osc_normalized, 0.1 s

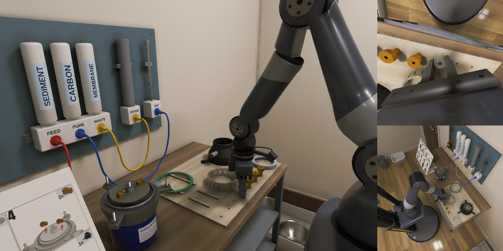R 395 -30 24, 0 0 -100, -51 86 0, 27. Base. Camera 100 582 457, 61 -73 -29, -77 -63 -4

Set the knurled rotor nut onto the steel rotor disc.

[0.000, 0.000, 0.000, 0.000, 0.000, 0.000, 1.00, 0.000, 0.000, 0.000]
